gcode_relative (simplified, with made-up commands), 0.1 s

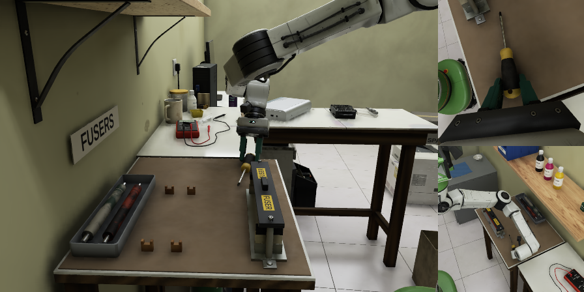R 678 -182 22, 9 50 -86, 98 -18 0, 36. Base. Camera 698 876 398, 7 -95 -31, -100 -7 0

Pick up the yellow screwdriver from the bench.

G91 G1 X0.3 Y0.0 Z-0.9 A0.1 B-0.2 C0.1 S0.2
